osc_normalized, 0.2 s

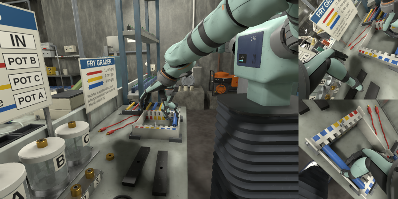R 384 -7 936, -57 7 -82, 81 -11 -57, 15, tips 14 26 104, 18 53 105, 3 53 105. L 473 187 1045, 0 -1 -100, -88 48 0, 81, tips 13 10 103, 18 -89 104, 3 -90 105. Base. Camera 460 731 1229, 6 -96 -26, -100 -5 -4

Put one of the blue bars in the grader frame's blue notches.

[-0.002, 0.004, -0.019, 0.005, -0.002, 0.004, 0.99, 0.000, 0.000, 0.000, 0.000, 0.000, 0.000, 0.000, 0.000, 0.000, 0.000, 0.000, 0.000, 0.000, 0.000, 0.000, -1.00, 0.000, 0.000, 0.000, 0.000, 0.000, 0.000, 0.000, 0.000, 0.000, 0.000, 0.000, 0.000]
